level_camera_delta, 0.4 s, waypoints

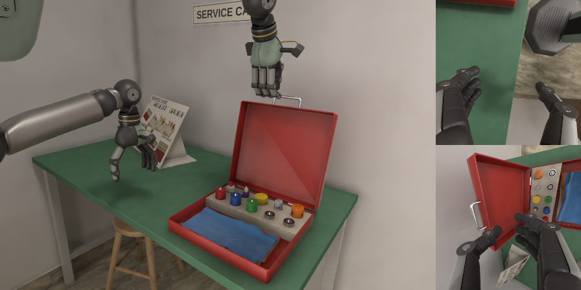R 155 83 763, 28 88 37, -53 47 -71, 21, tips 0 -20 145, 23 19 146, 0 19 146, -23 19 146. L -250 338 760, 0 100 0, -60 0 -80, 99, tips 0 59 145, 23 -57 147, 0 -57 147, -23 -58 147. Base. Camera 481, 1 31 95, 100 -2 0

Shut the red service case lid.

R527462553508500494501t500500500i500500500m500500500r500501500 L498500501500501500501t500500500i500500500m500500500r500500500 B500500500
